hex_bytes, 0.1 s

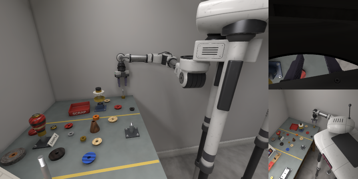R -104 300 964, 1 100 -2, 90 0 43, 46. Base. Camera 421, -1 33 94, 100 2 0

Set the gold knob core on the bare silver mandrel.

80280280980080080095F800800800
